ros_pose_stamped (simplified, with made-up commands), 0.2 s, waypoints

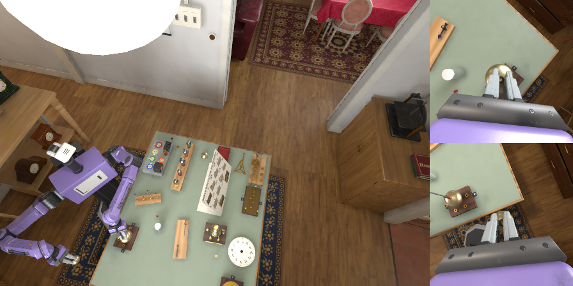R 479 -324 256, 42 15 -89, 34 -94 0, 15. L 572 -42 235, 40 -20 -90, -46 -89 0, 15. Base. Camera 1100 188 1795, -34 37 -86, 70 71 3
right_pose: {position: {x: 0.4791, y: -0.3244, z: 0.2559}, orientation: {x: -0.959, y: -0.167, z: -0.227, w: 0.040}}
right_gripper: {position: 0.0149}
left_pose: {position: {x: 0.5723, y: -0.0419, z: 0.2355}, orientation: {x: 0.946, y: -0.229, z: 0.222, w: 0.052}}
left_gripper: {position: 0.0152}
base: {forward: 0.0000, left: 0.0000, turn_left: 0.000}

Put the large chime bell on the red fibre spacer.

right_pose: {position: {x: 0.4788, y: -0.3244, z: 0.2562}, orientation: {x: -0.958, y: -0.167, z: -0.227, w: 0.040}}
right_gripper: {position: 0.0003}
left_pose: {position: {x: 0.5307, y: -0.0552, z: 0.2443}, orientation: {x: 0.950, y: -0.215, z: 0.222, w: 0.049}}
left_gripper: {position: 0.0000}
